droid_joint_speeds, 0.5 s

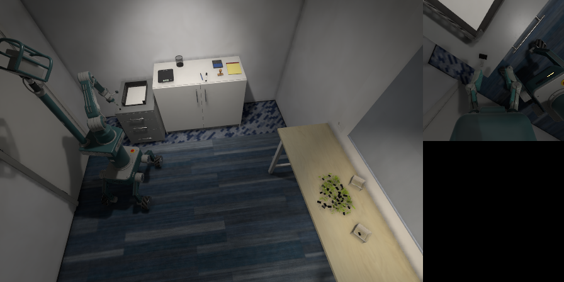R joints -23 50 102 -39 25 95, 529 155 720, 22 -19 -96, -61 -79 2, 39. Base. Camera -947 -1029 2236, 58 8 -81, 11 -99 -2

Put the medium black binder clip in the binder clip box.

[-0.06, 0.42, -0.48, 0.13, 0.22, 0.40, 0.44, 0.000, 0.000, 0.000]
